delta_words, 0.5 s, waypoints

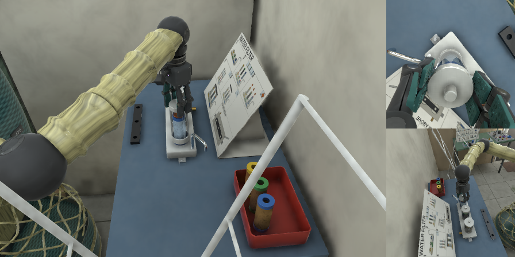R -61 538 785, 0 100 1, -62 -1 79, 56. Camera 721, -2 63 78, 100 3 0

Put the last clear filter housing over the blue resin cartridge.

R right 2 cw 58 close 14
